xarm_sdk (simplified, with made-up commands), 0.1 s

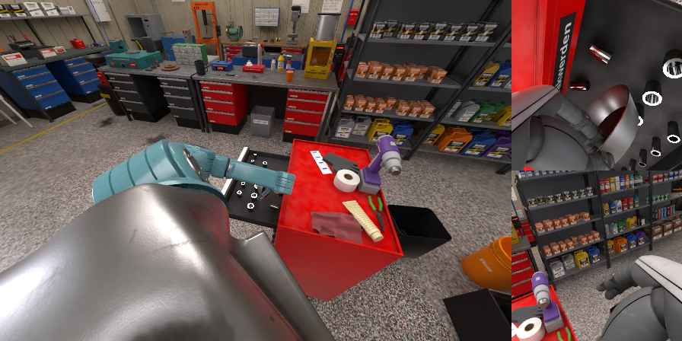R 486 -89 410, 5 77 -64, 100 -4 3, 96, tips 15 -12 123, 21 106 124, 4 106 125. L 355 503 46, -10 94 -34, -60 21 77, 0, tips 16 -40 123, 20 -52 124, 5 -56 124. Camera 58 71 622, 36 62 -70, 86 -50 0
right.set_servo_cartesian([486.0, -88.9, 409.8, 177.5, -50.2, 89.4])
right.set_gripper_position(850)
right.move_thumb(15.0, -12.0, 123.1)
right.move_index(21.2, 105.6, 124.3)
right.move_middle(4.0, 106.3, 125.3)
left.set_servo_cartesian([354.6, 503.5, 45.9, 113.4, 32.5, -160.6])
left.set_gripper_position(0)
left.move_thumb(15.6, -40.3, 123.2)
left.move_index(20.2, -52.4, 123.9)
left.move_middle(4.8, -55.6, 124.4)

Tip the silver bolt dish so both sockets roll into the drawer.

right.set_servo_cartesian([485.9, -88.9, 409.8, 177.5, -50.2, 89.4])
left.set_servo_cartesian([354.6, 503.6, 46.1, 113.5, 32.7, -160.5])
left.move_thumb(17.5, -54.8, 117.3)
left.move_index(19.6, -42.8, 119.1)
left.move_middle(4.9, -48.5, 121.0)
